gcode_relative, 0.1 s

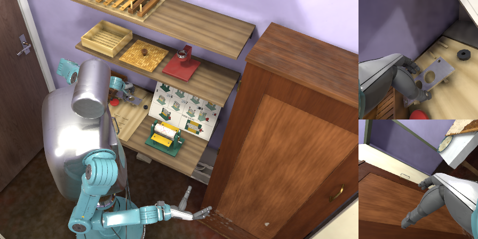R 395 -348 312, 87 48 14, 50 -81 -31, 96, tips 15 -12 123, 21 106 124, 4 106 125. L 279 553 51, 0 0 -100, -69 -72 0, 70, tips 15 -5 124, 21 -89 125, 4 -89 126. Base. Camera 44 -839 1534, 26 58 -77, 95 -31 8

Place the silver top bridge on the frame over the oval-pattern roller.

T2 G91 G1 X-0.1 Y0.2 Z-5.2 A0.0 B0.0 C0.0 S70.1
